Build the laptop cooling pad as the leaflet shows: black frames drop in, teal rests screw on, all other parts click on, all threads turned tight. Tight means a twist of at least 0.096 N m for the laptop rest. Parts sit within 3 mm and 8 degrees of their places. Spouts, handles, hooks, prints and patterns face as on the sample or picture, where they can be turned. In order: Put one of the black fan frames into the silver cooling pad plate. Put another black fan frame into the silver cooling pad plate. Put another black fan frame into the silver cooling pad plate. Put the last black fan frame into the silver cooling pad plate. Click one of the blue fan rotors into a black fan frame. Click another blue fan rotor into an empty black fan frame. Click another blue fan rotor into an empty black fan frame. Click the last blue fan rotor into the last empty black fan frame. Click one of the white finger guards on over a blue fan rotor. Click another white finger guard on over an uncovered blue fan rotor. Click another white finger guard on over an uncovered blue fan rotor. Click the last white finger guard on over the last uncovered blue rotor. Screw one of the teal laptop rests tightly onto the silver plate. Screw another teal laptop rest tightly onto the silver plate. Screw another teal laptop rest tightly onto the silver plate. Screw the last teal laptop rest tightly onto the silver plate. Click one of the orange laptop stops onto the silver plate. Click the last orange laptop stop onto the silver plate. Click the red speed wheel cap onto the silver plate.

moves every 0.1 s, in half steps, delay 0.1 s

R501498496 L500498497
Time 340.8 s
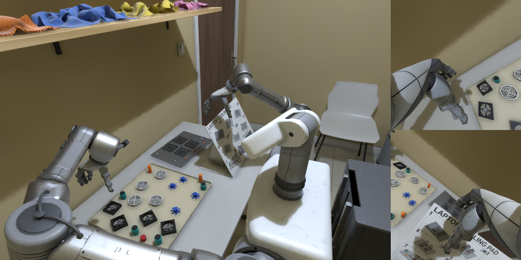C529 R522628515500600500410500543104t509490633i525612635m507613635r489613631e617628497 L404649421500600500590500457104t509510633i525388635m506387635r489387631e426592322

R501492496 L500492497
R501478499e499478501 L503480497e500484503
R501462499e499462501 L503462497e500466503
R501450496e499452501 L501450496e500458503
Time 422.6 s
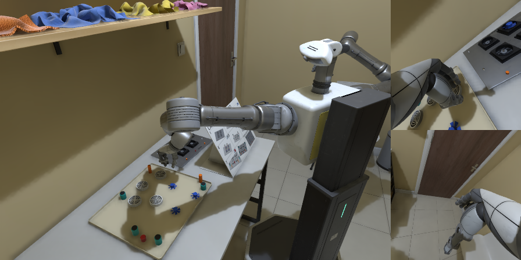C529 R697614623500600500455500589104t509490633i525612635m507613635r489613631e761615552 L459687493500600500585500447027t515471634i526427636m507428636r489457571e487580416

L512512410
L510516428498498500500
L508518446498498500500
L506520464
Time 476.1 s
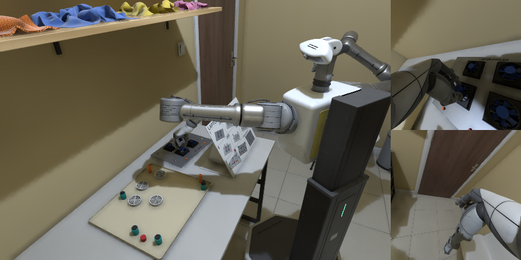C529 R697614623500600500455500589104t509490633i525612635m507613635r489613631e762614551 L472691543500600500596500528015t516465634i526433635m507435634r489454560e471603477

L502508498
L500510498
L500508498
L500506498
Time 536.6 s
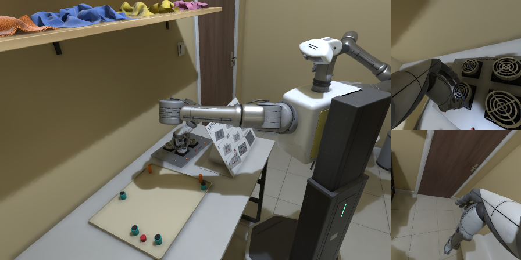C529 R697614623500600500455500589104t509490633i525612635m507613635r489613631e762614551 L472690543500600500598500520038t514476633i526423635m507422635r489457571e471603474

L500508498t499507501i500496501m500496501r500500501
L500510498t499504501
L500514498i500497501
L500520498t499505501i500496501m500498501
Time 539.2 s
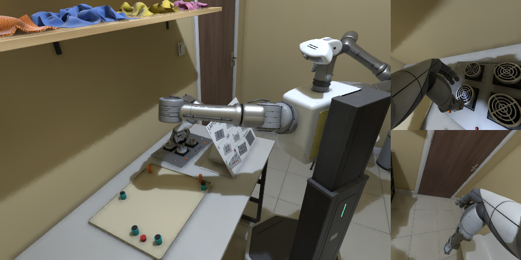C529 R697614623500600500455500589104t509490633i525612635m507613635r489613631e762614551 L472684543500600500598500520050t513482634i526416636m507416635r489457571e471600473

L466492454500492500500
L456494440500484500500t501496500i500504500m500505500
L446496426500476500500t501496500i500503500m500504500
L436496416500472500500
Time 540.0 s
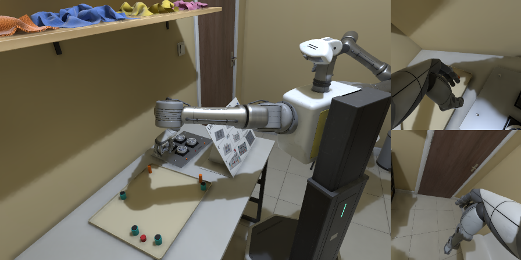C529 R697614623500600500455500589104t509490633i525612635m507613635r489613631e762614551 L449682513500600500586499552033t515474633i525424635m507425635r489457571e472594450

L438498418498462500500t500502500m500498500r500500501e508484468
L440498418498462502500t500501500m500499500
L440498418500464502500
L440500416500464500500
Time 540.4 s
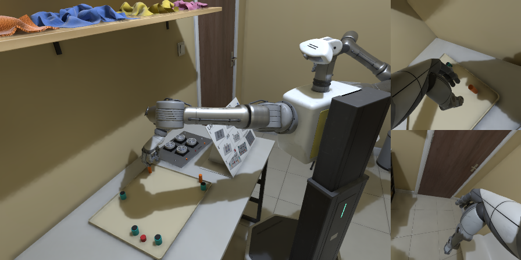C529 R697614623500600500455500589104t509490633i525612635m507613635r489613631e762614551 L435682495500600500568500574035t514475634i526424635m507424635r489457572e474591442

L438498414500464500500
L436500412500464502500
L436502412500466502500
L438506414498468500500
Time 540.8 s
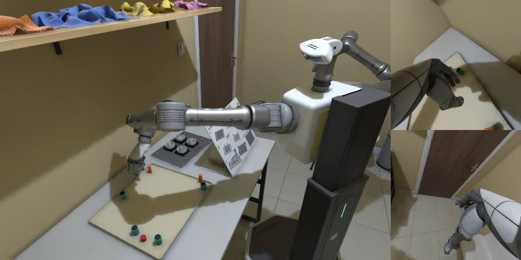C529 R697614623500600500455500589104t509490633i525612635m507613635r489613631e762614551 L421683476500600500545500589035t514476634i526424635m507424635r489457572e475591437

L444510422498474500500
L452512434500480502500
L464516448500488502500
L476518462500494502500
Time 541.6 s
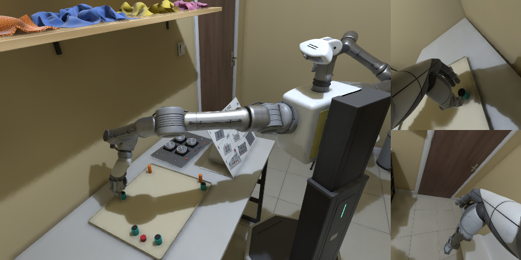C529 R697614623500600500455500589104t509490633i525612635m507613635r489613631e762614551 L406689457500600500527500596035t514476634i526424635m507424635r489457572e474596437

L502500498
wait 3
L502498500
L504498500
hold
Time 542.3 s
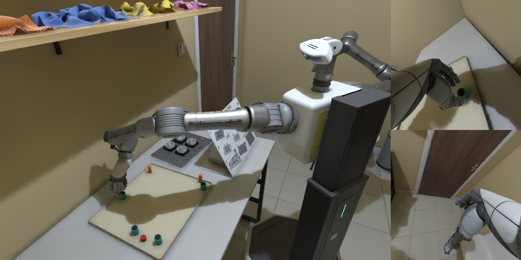C529 R697614623500600500455500589104t509490633i525612635m507613635r489613631e762614551 L406690457500600500527500596035t514476634i526424635m507424635r489457572e474597437

hold
hold
Le498496508
L502498500e496490516
Le496488518
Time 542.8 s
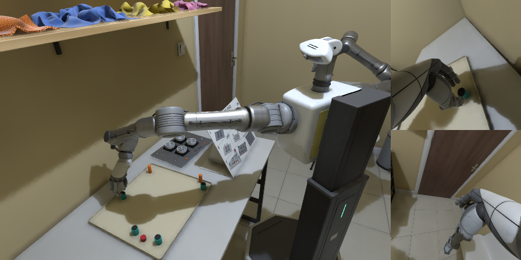C529 R697614623500600500455500589104t509490633i525612635m507613635r489613631e762614551 L406690457500600500527500596035t514476634i526424635m507424635r489457572e474596437

Le498486516
hold
Le498488516
Le498484522
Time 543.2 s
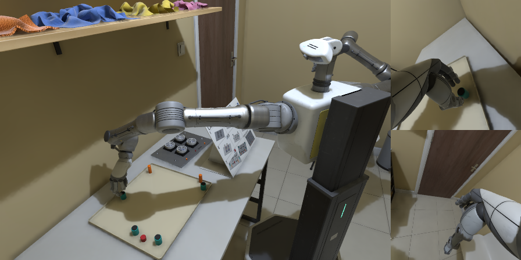C529 R697614623500600500455500589104t509490633i525612635m507613635r489613631e762614551 L406690457500600500527500596035t514476634i526424635m507424635r489457572e474593440

hold
hold
hold
L502510498
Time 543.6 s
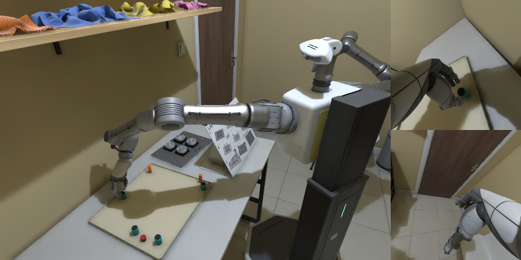C529 R697614623500600500455500589104t509490633i525612635m507613635r489613631e762614551 L406690457500600500527500596035t514476634i526424635m507424635r489457572e474591442

L502520498
L502524498
L502522498
L502516498
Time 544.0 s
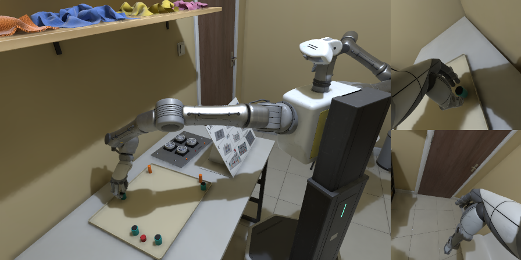C529 R697614623500600500455500589104t509490633i525612635m507613635r489613631e762614551 L407694457500600500527500596035t514476634i526424635m507424635r489457572e473593444

L502508500
L502504500
hold
hold
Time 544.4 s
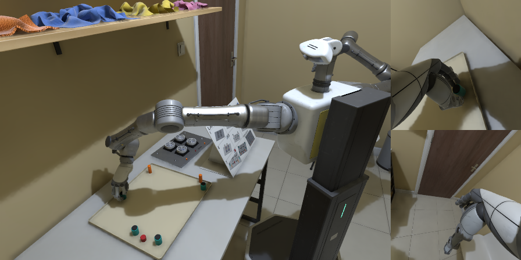C529 R697614623500600500455500589104t509490633i525612635m507613635r489613631e762614551 L407697457500600500527500596035t514476634i526424635m507424635r489457572e473595445

hold
L502498498500498500500t501496500i500502500m500503500
Lt501493500i500506500m500506500
Lt502490500i500509500m500509500
Lt500498500i499500500m499500500r500500499
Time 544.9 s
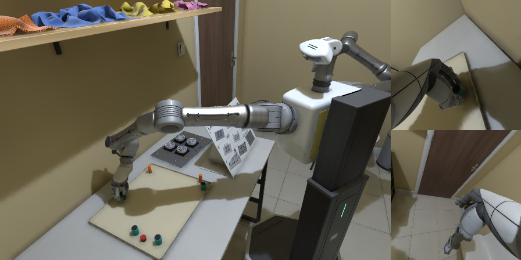C529 R697614623500600500455500589104t509490633i525612635m507613635r489613631e762614551 L407697457500600500526500597030t515472634i526426635m507426635r489457572e473595445

Lt500493498i499502499m499503499r500500498
Lt501487496i499504498m499505498r500500497
Lt501483495i500508498m500508497r500500497
Lt501486496i500508499r500500497
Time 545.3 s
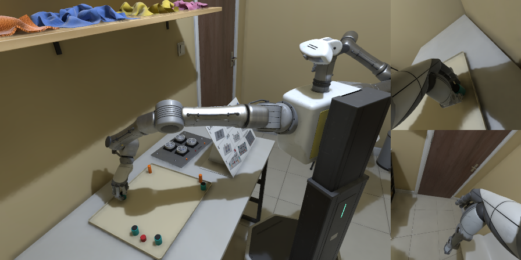C529 R697614623500600500455500589104t509490633i525612635m507613635r489613631e762614551 L407697457500600500526500597021t516466633i525429635m506430635r489457570e473595445

Lt501487496r500500497
Lt501487496i499508498m500507498r500500497
L500494500t501487496r500500497
L502482502t501487496r500499497
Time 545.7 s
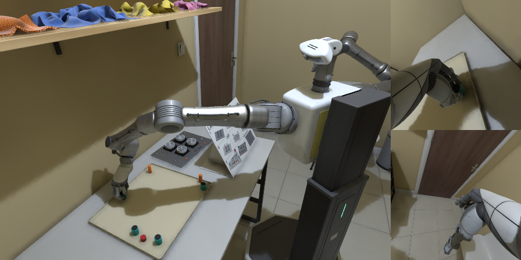C529 R697614623500600500455500589104t509490633i525612635m507613635r489613631e762614551 L407697457500600500526500597019t516466633i526430635m507430634r489456566e473595445

L506466506t501487496r500499497
L512452522500502500500t501486496r500499497
L522448540500504500500t501486496
L532454564500506500500t501486496r500499498
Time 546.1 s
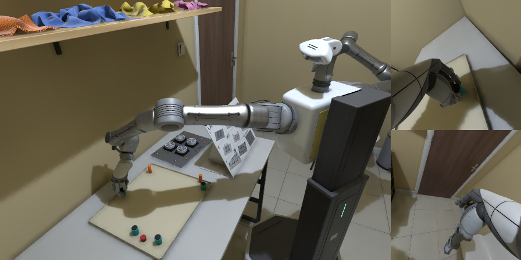C529 R697614623500600500455500589104t509490633i525612635m507613635r489613631e762614551 L408691459500600500526500596019t516466633i526430635m507431635r489455562e474592443

L542464582500506500500t501486496
L546476592500508500500t501486496r500498499e496484536
L546486594500508500500t501486496e494490546
L546490594500508498500t501486496i498507498
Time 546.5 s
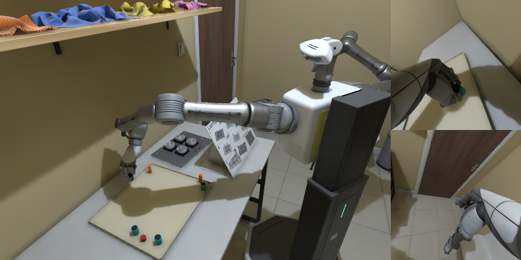C529 R697614623500600500455500589104t509490633i525612635m507613635r489613631e762614551 L416683476499600500531500595019t516466633i526430635m507431635r489454560e474587446

L548496594500510498500t501486496
L548498594500510500500t501486496
L548498594500510500500t501486496
L546498594500510498500t501486496
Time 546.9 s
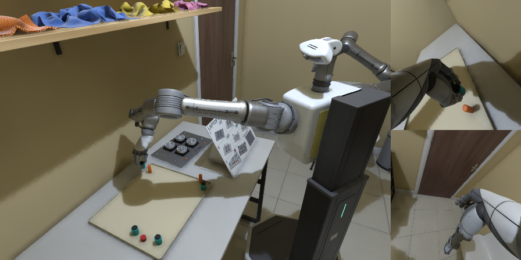C529 R697614623500600500455500589104t509490633i525612635m507613635r489613631e762614551 L426682497500600500538500593019t516466633i525430635m507431635r489453560e473587457

L546498594500512498500t501486496
L546498594502512500500t501486496
L548498594502512500500t501486496
L546498594500510500500t501486496
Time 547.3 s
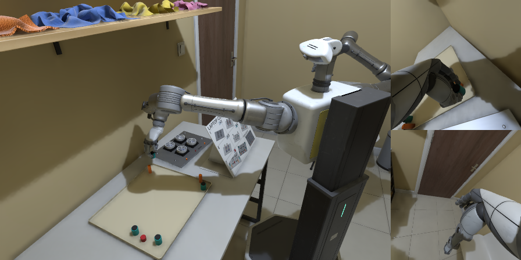C529 R697614623500600500455500589104t509490633i525612635m507613635r489613631e762614551 L436682518500600500546500589019t516466633i525430635m507431635r489453560e473588471

L546498594500510500500t501486496e514504580
L546500592500512500500t501486496
L546498594502512500500t501486496
L546498594502512500500t501486496
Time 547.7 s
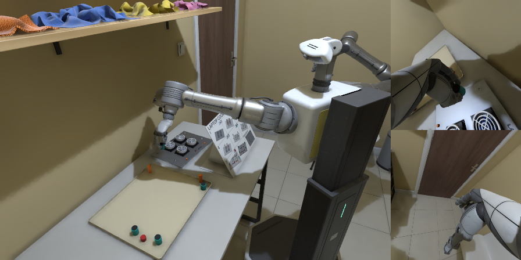C529 R697614623500600500455500589104t509490633i525612635m507613635r489613631e762614551 L446682539500600499553501585019t516466633i525430635m507431635r489453560e475590488

L546498592502510500500t501486496
L546500592500510500500t501486496
L548500594500510500500t501486496
L548500592502510500500t501486496
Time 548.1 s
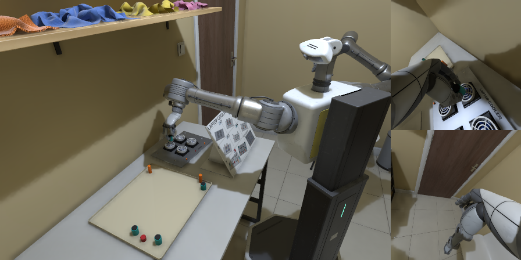C529 R697614623500600500455500589104t509490633i525612635m507613635r489613631e762614551 L456682560500600500560500580019t516466633i525430635m507431635r489453560e481593505

L546502592502510500500t501487496
L546506592502510500500t501487496
L544510590502508500500t501487496
L538514580502506500500t501486496
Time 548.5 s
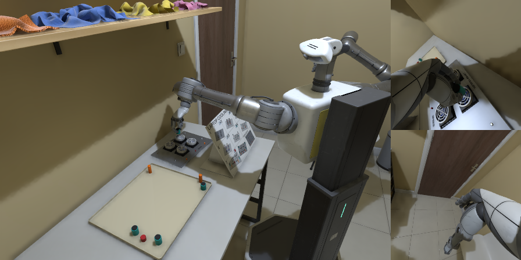C529 R697614623500600500455500589104t509490633i525612635m507613635r489613631e762614551 L467682581500600500565500576019t516466633i525430635m507431635r489453560e491598522

L532518568502506502500t501486496
L524522548t501487496
L516524530t501487496
L506522514t501487496
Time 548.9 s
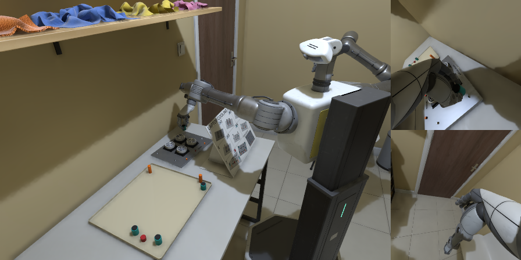C529 R697615623500600500455500589104t509490633i525612635m507613635r489613631e762614551 L474687597500600500568500573019t516466633i525430635m507431635r489453560e504606536

L502518502t501487496
L500510498t501487496
L500504498t501487496
Lt501487496
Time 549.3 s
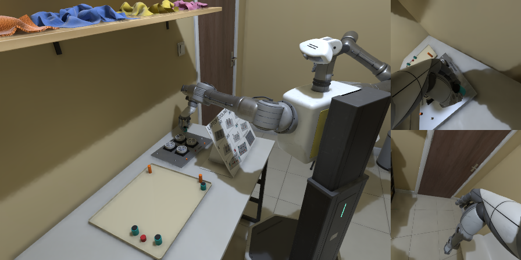C529 R697614623500600500455500589104t509490633i525612635m507613635r489613631e762614551 L475691599500600500568500573019t516466633i525430635m507431635r489453560e507610538

L498500496t501487496
Lt501487496
Lt501487496
Lt501487496
Lt501487496
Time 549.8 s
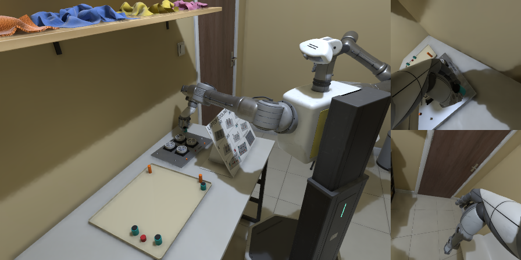C529 R697614623500600500455500589104t509490633i525612635m507613635r489613631e762614551 L475691599500600500568500573019t516466633i525430635m507431635r489453560e507610538

L500498496t501487496
L498498494t501487496
Lt501487496
Lt501487496
Lt501487496
Lt501487496
L500500496t501487496
L498502496t501487496
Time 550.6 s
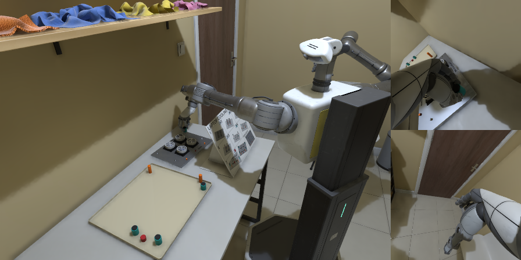C529 R697614623500600500455500589104t509490633i525612635m507613635r489613631e762614551 L475691599500600500568500573019t516466633i525430635m507431635r489453560e506610538

L496504496t501487496
L498508496t501487496
L500508496t501487496
L500508496t501487496
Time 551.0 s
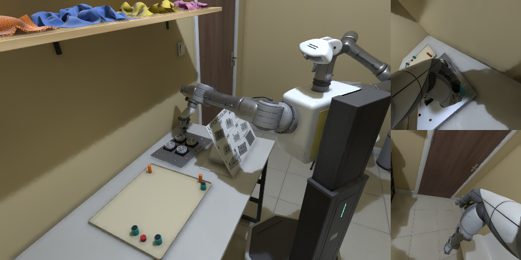C529 R697614623500600500455500589104t509490633i525612635m507613635r489613631e762614551 L475693599500600500568500573019t516466633i525430635m507431635r489453560e507611538

L498506496t500487496
L498504496t500487496
Lt501486496
L500502496t501486496
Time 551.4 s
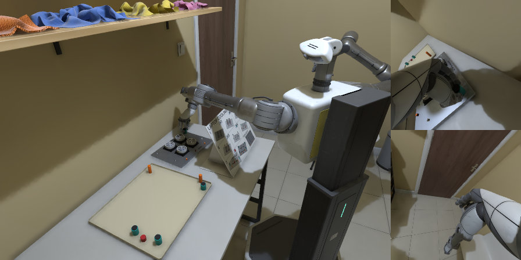C529 R697614623500600500455500589104t509490633i525612635m507613635r489613631e762614551 L475694599500600500568500573019t516467634i525431635m507431635r489453560e507612538

Lt501486496
Lt501486496
Lt501486496
Lt501486496
Lt501486496
L498502496500518500500t501486496
L498502496500546500500t500486496
L498502496500574500500t500486496
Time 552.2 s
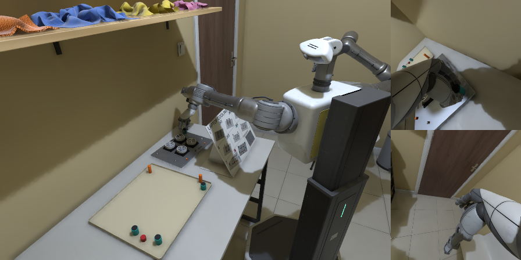C529 R697614623500600500455500589104t509490633i525612635m507613635r489613631e762614551 L475694599499600500575500566019t516467634i525431635m507431634r489453560e506611537

L498502496500592500500t500486496
L498502496500602498500t500486496
L498502498500606498500t500486496e452450440
L498502498500606500500t500486496
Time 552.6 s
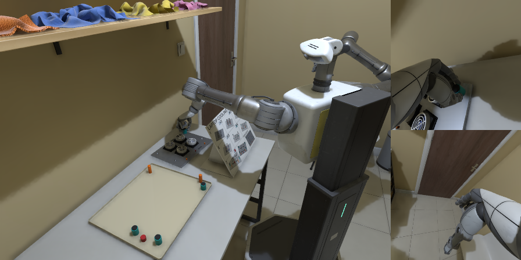C529 R697614623500600500455500589104t509490633i525612635m507613635r489613631e762614551 L475694599500600500600500502019t516467634i525431635m507432634r489453560e495600526

L500502498500606500500t501486496
L500502498500604498500t501485496
L500504496500602498500t500486496
L502504496502594498500t500486496e468514446
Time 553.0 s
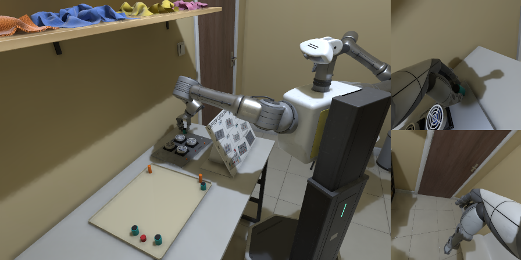C529 R697614623500600500455500589104t509490633i525612635m507613635r489613631e762614551 L475694598500600499572499431019t516467634i525431635m507432634r489453560e485593512

L502502498502578498500t500486496
L500502500502556498500t500486496
L500502500504528498500t500486496
Lt500486496
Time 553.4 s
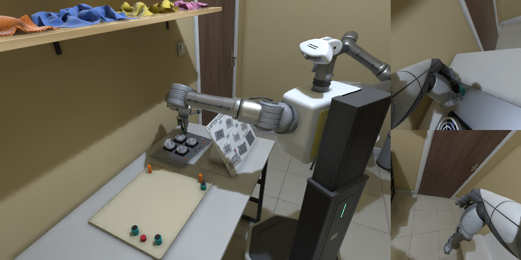C529 R697614623500600500455500589104t509490633i525612635m507613635r489613631e762614551 L474694598499600499530499405019t516467634i525431635m507432634r489453560e479598502

Lt500485496m500505498
Lt500485496
Lt500491498i500504499m500503499
Lt500498500i500501500m500501500
Lt500501500i500499500m500499500
L502498498
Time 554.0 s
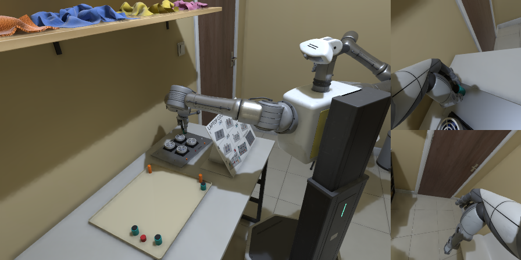C529 R697614623500600500455500589104t509490633i525612635m507613635r489613631e762614551 L474694598500600500529500404021t515468634i525431635m507432635r489453560e478599500

L504498498500492500500i500498500m500498500
L504498498498470500500t500500499
L502496498498448500500t500503500i500497500m500497500
L500496498500424500500i500498500m500497500e528478550
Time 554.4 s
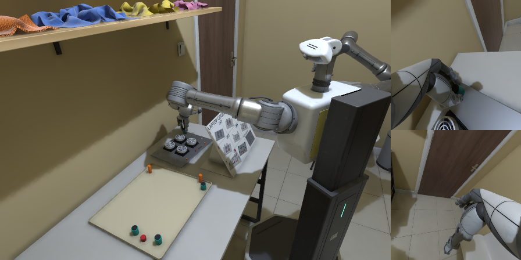C529 R697614623500600500455500589104t509490633i525612635m507613635r489613631e762614551 L475694598501600499543499410024t515469634i525429635m507429635r489453560e480596503

L500496498500406502500i500499500
L498496500500398502500m500499500
L498496500500396502500t500501500i500499500r500502505
L500498500498396502500t500501500m500499500
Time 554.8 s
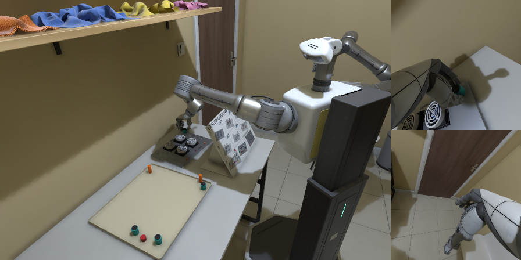C529 R697614623500600500455500589104t509490633i525612635m507613635r489613631e762614551 L474694598501600501591499458029t515472634i525427635m507426635r489453560e486593514

L502498498498398502500i500498500r500501506
L502500496498398502500t500501500r500501506
L502500498498398502500r500501505
L502498498498412500500r500501504
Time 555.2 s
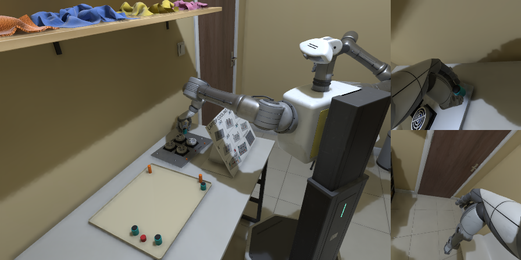C529 R697614623500600500455500589104t509490633i525612635m507613635r489613631e762614551 L474694599500600501594500534031t515473634i525426635m507426635r489456568e497600528

L502500496498432500500
L500500496500460500500
L500500496500486500500
L500498496
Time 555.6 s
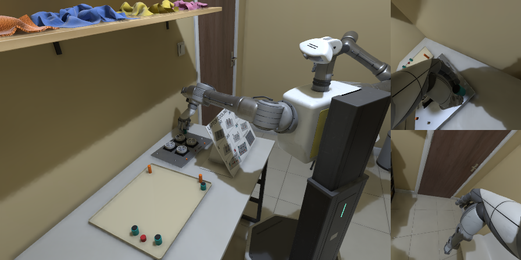C529 R697614623500600500455500589104t509490633i525612635m507613635r489613631e762614551 L474694599500600500572500570031t515473634i525425635m507425635r489456571e506610537

hold
Lt500499501i501499501m500500501
Lt501496501i501503501m500504501
L498498498t501495500i500507500
Lt501494500i500506500m500505500
